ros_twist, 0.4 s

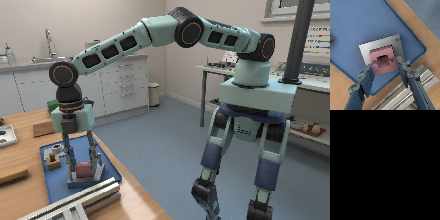R 627 -332 74, -1 1 -100, -63 77 1, 49. Camera 915 176 447, -77 -53 -36, -56 83 -2

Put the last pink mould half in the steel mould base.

twist: {linear: {x: 0.000, y: 0.000, z: -0.032}, angular: {x: 0.00, y: 0.00, z: 0.00}}
gripper: {position: 0.040}
